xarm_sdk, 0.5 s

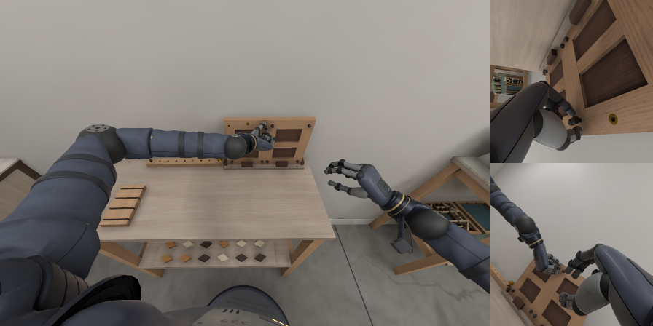R 477 -173 231, 47 73 -50, 27 42 87, 32, tips 15 24 124, 24 70 125, 6 70 126, -10 40 66, -22 39 60. L 669 48 239, 95 -25 19, -9 37 93, 10, tips 15 -29 124, 15 -64 126, 7 -44 68, -10 -41 60, -22 -40 54. Base. Head 12 47. Camera 128 16 617, 67 14 -73, 21 -98 0
right.set_servo_cartesian([477.3, -172.8, 230.7, 119.8, 0.1, 147.3])
right.set_gripper_position(280)
right.move_thumb(14.7, 23.6, 124.4)
right.move_index(23.6, 70.2, 125.3)
right.move_middle(6.0, 70.2, 125.5)
right.move_ring(-10.0, 40.0, 65.8)
right.move_little(-21.6, 38.6, 59.5)
left.set_servo_cartesian([668.6, 48.0, 239.4, 78.2, 19.0, 71.6])
left.set_gripper_position(87)
left.move_thumb(14.6, -29.3, 124.1)
left.move_index(15.0, -63.8, 125.8)
left.move_middle(6.8, -44.5, 68.1)
left.move_ring(-10.1, -41.4, 60.1)
left.move_little(-21.8, -40.0, 54.2)
base.move(0.0, 0.0, 0.0)
head.move(12.0, 47.0)

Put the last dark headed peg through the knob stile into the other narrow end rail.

right.set_servo_cartesian([477.3, -172.7, 230.7, 119.8, 0.1, 147.3])
right.set_gripper_position(281)
right.move_thumb(14.8, 24.3, 124.5)
right.move_ring(-10.1, 40.0, 65.5)
right.move_little(-21.4, 38.6, 59.5)
left.set_servo_cartesian([660.5, 46.1, 239.2, 78.2, 19.0, 71.6])
left.set_gripper_position(91)
left.move_thumb(14.8, -29.5, 124.1)
left.move_index(14.7, -65.5, 125.8)
left.move_middle(6.2, -44.5, 71.4)
left.move_ring(-10.0, -39.6, 64.9)
left.move_little(-21.3, -39.0, 59.1)
base.move(0.0, 0.1, 0.0)
head.move(12.1, 47.0)
